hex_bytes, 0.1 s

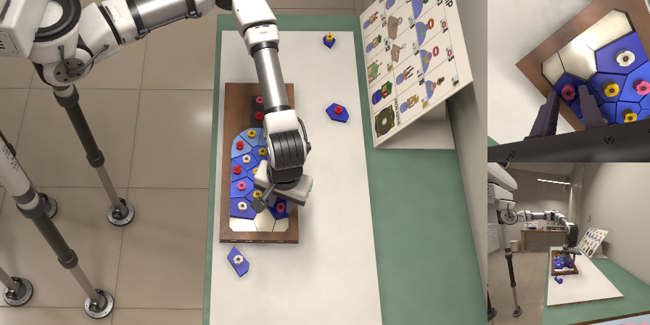R 75 1187 589, 0 100 1, -92 0 39, 28. Base. Camera 1246, 0 86 50, 100 0 0

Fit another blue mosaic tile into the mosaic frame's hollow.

7537F67CC8038008AABE3800800800
